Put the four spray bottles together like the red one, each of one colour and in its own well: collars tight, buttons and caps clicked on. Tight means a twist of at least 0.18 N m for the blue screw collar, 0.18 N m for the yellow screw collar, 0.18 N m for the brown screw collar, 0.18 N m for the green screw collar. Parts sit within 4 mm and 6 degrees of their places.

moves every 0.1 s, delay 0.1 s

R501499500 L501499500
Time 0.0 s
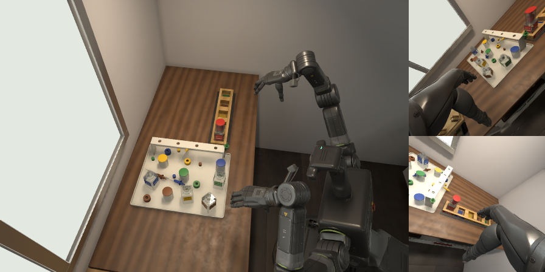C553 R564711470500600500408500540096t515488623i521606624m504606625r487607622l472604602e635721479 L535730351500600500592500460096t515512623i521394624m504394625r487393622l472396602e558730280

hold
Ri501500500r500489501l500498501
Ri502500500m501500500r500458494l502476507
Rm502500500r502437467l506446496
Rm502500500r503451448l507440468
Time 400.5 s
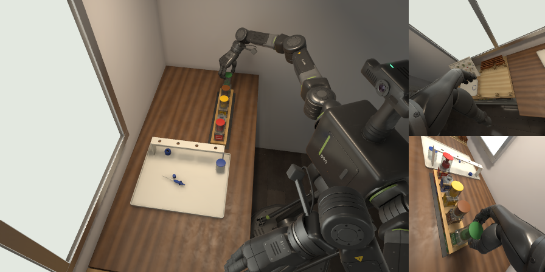C553 R524747546500600500419500441037t515520624i523573625m506571625r490543556l478542551e593681509 L520650285500600500596500529096t515512623i521394624m504394625r487393622l472396602e586657257

R500505499
R500505498
R500504499
R500504499
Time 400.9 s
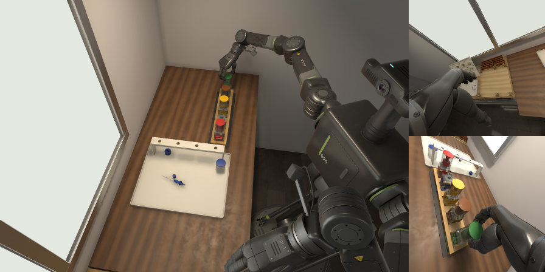C553 R524750546500600500419500441037t515520624i523573625m506571625r490543556l478542551e592682509 L520650285500600500596500529096t515512623i521394624m504394625r487393622l472396602e586657257

R500504499
R500504499
R500504499e500506500
R500504498e500507500 Le499501501
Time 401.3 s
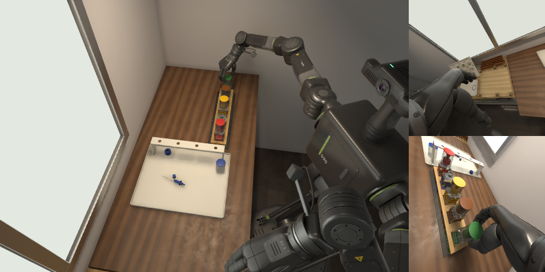C553 R524752546500600500419500441037t515520624i523573625m506571625r490543556l478542551e591683509 L520650285500600500596500529096t515512623i521394624m504394625r487393622l472396602e586657257

R501504498
R501505499
R500507499
R500509499
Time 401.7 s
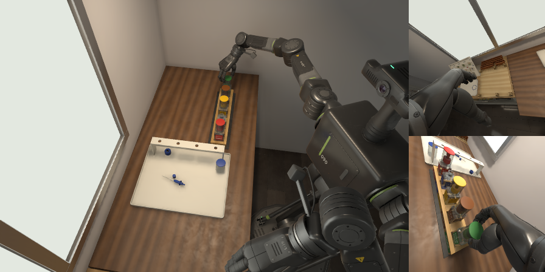C553 R524753546500600500419500441037t515520624i523572625m506571625r490543556l478542551e591684509 L521650284500600500596500529096t515512623i521394624m504394625r487393622l472396602e586657257

R500510499
R501512499
R501514499
R501515500
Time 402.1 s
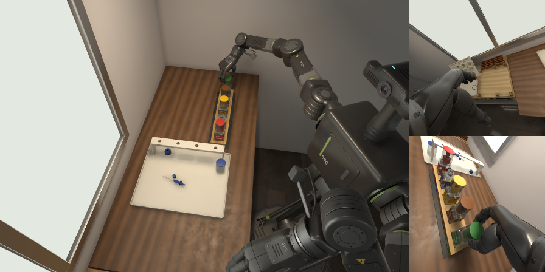C553 R524754546499600500419499442036t514519624i523571625m506570624r490543556l478542551e590684509 L521650284500600500596500529096t515512623i521394624m504394625r487393622l472396602e586657257

R498501501500500500500
hold
hold
hold
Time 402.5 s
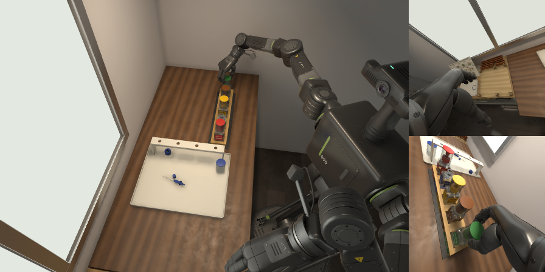C553 R523754546498600500419498441037t515519624i524571625m507571624r490543556l478542551e591684509 L520650285500600500596500529096t515512623i521394624m504394625r487393622l472396602e586657257

hold
hold
R499499499
hold
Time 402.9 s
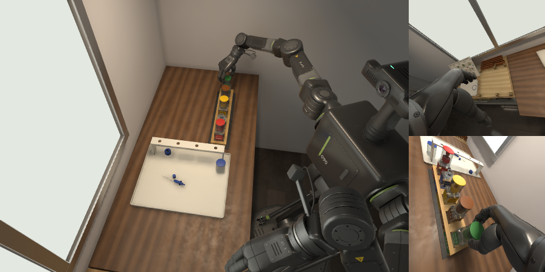C553 R523753546499600500419499441037t515519624i524571625m507571624r490543556l478542551e591684509 L521650285500600500596500529096t515512623i521394624m504394625r487393622l472396602e586657257

hold
hold
hold
R500499499
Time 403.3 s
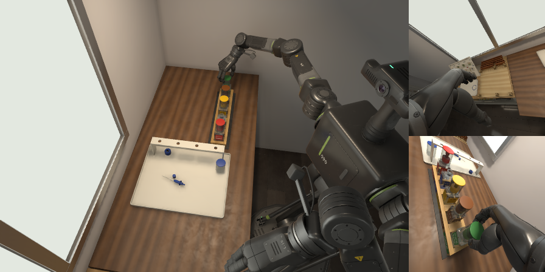C553 R523753546499600500419499441037t515519624i524571625m507571625r490543556l478542551e591684509 L520650285500600500596500529096t515512623i521394624m504394625r487393622l472396602e586657257

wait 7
R500500499500499500500t502525494i499488497m499488496
R500502500t501509499i500496499m500496499
Rt500499500i500501500m500501500e498505499
R500501499500501499500t500499500
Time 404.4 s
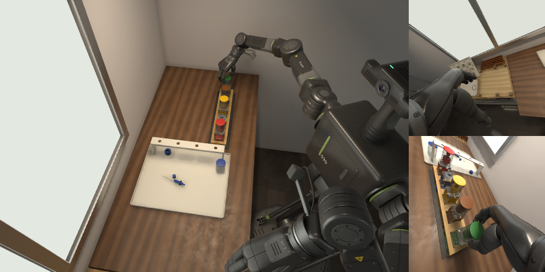C553 R523754546499600500420499441038t515518624i524572625m506571624r490543556l478542551e590685509 L521650284500600500596500529096t515512623i521394624m504394625r487393622l472396602e586658257

Rt500499500i499502500m500502500
Rt500499500i499502500m500502500
R500499499t500495499i500506500m500506500r500499501l500499501
Rt500495500i500507501m500507501r500499502l500500503
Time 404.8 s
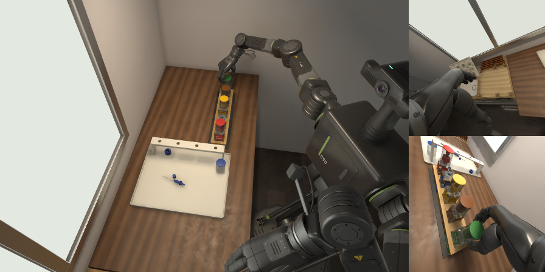C553 R523754546500600499419499441043t515516624i523575625m506574625r490543556l478542551e590685509 L520650285500600500596500529096t515512623i521394624m504394625r487393622l472396602e586658257

Rt500497500i500505500r500498506l500499504
Rm500503500r500499504l501498506
Rt500501500r500499506
Rm500501500r500499505l501500502
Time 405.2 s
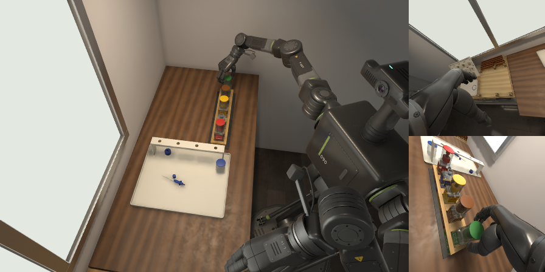C553 R524754546499600499419499441053t515512624i523581625m506580625r490541561l478540557e591685509 L520650285500600500596500529096t515512623i521394624m504394625r487393622l472396602e586658257

Rl500500502
hold
hold
Rl501499501
R500499498
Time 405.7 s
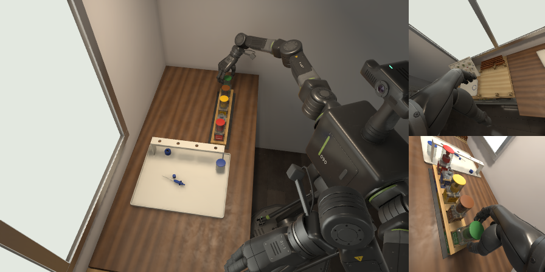C553 R523754546499600499419499441053t515513624i523581625m506581625r490540566l479539560e591685509 L520650285500600500596500529096t515512623i521394624m504394625r487393622l472396602e586658257

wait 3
R500495498
R501491497501500500500
R503486494
R506482491
